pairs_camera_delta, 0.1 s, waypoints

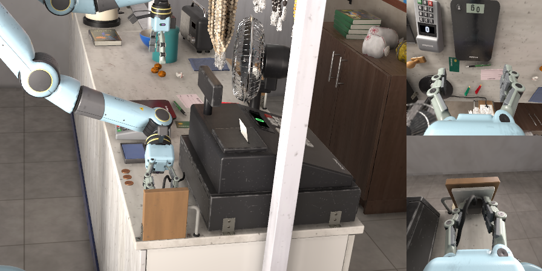R -96 148 1608, 10 78 -62, -98 -3 -20, 35. L -145 -255 2224, -7 91 41, -23 -42 88, 104. Camera 889, 7 -91 -41

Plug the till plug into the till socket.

R: position x=-2 y=+0 z=-1 rotation rx=-0.7 ry=+0.2 rz=-0.1 grip=+18 | L: position x=+0 y=+0 z=-1 rotation rx=+0.0 ry=+0.1 rz=+0.0
